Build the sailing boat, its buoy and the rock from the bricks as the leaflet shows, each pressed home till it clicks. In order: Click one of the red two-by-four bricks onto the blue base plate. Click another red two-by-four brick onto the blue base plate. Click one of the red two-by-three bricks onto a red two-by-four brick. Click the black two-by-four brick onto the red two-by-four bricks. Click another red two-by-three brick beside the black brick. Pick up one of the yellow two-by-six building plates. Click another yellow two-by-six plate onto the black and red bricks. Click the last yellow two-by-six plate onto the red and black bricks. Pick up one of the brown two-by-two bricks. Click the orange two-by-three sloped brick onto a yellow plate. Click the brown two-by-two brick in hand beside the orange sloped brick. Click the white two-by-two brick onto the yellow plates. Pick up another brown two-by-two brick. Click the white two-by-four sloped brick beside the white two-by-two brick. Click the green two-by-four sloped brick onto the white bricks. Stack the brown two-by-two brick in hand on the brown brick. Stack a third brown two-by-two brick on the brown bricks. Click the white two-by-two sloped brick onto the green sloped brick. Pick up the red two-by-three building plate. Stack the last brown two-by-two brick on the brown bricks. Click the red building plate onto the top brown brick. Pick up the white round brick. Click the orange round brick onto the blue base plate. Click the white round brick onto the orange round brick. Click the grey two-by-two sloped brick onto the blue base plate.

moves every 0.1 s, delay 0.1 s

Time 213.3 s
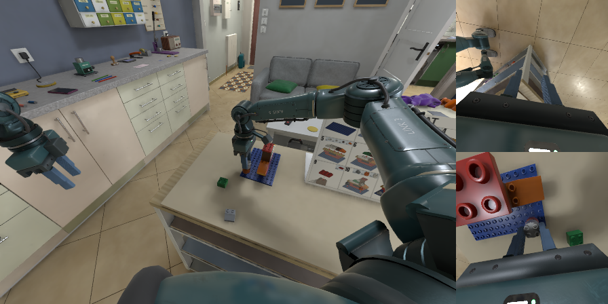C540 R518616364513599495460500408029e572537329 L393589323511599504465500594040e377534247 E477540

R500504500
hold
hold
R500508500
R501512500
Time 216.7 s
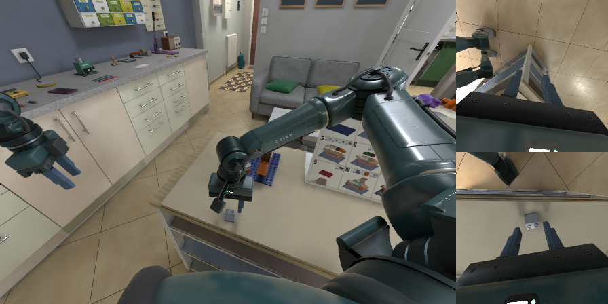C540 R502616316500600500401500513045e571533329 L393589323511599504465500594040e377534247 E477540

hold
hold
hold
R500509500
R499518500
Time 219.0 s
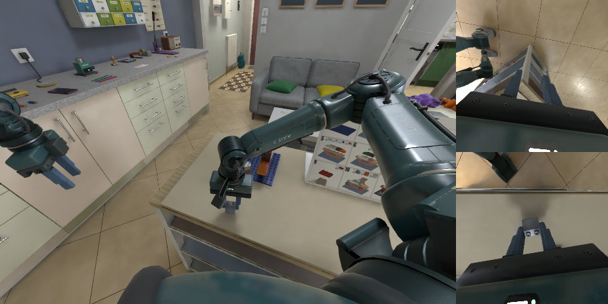C540 R503616324500600500401500514030e573533329 L393589323511599504465500594040e377534247 E477540

R506487550500505500500
R506487551500505500500
R506488550501505500500
R507488550501505500500
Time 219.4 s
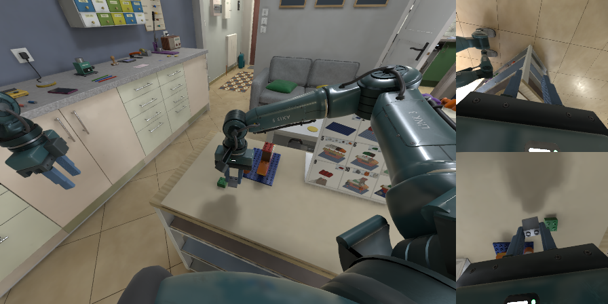C540 R505611343500600500402500521030e575531328 L393589323511599504465500594040e377534247 E477540

R508489550500505500500
R509491550500505500500
R513494550501505500500
R517497549501505500500
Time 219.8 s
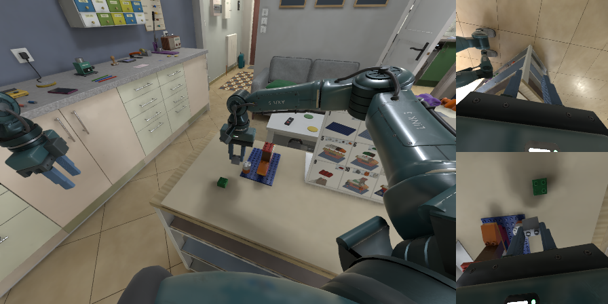C540 R509606365500600499404500528030e572532329 L393589323511599504465500594040e377534247 E477540

R523503545501505500500
R529508541501505500500
R534516534501505500500
R535521527501504500500
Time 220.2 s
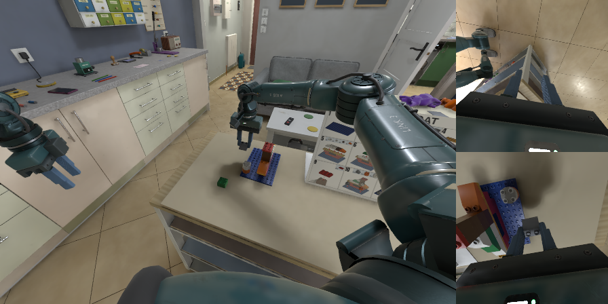C540 R518607385500600500406500535030e568536330 L393589323511599504465500594040e377534247 E477540

R528522519
R518520512501501500500
R508515506
R502509502
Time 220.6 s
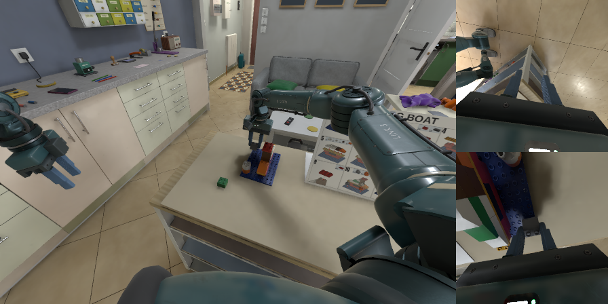C540 R530616394500600500408500539030e568542331 L393589323511599504465500594040e377534247 E477540

hold
hold
hold
hold
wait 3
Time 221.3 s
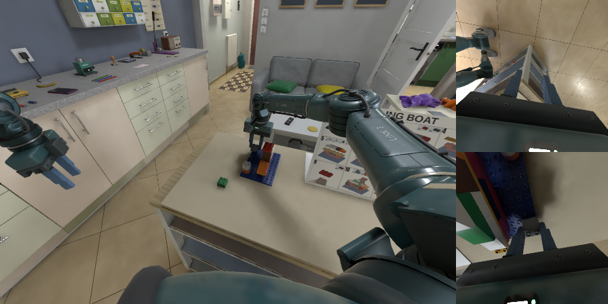C540 R531618394500600501408500539030e567543331 L393589323511599504465500594040e377534247 E477540

R502504500
R504508501500501499500
R503509501
R500507500
R500503500
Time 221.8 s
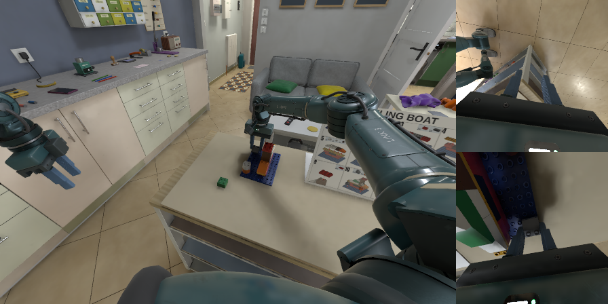C540 R532621394501600500408500540030e567545331 L393589323511599504465500594040e377534247 E477540

hold
hold
R500508500
R500512500
R500511500
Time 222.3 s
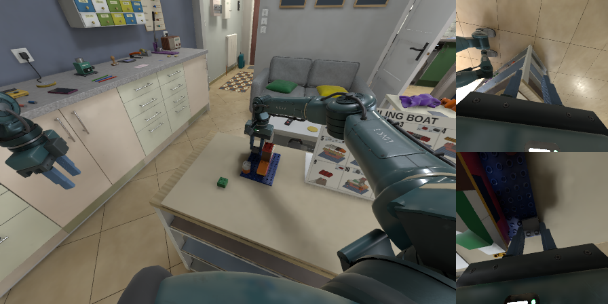C540 R532622394501600501408500540030e567545331 L393589323511599504465500594040e377534247 E477540

hold
hold
R500505500
R500501500500500500510
R500500500
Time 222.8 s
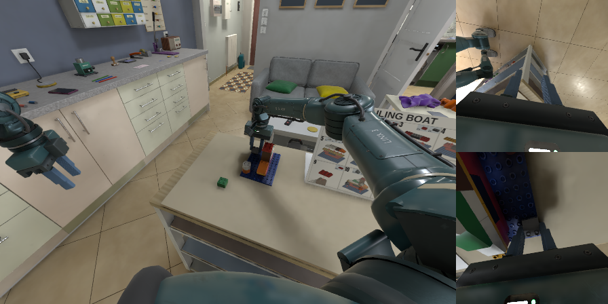C540 R532622395501600501408501540030e566546331 L393589323511599504465500594040e377534247 E477540

hold
R500499500
hold
hold
R500491500e501491500
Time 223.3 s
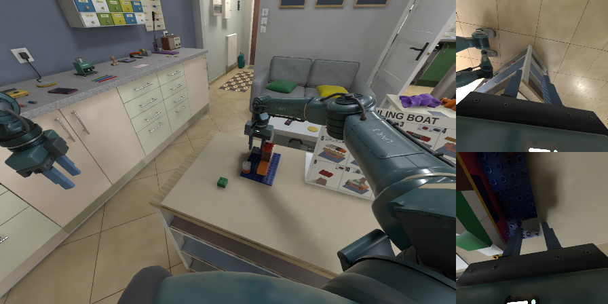C540 R532622394501600501408501540040e567545331 L393589323511599504465500594040e377534247 E477540

R500480500
R500466500
R500455500
R500449500
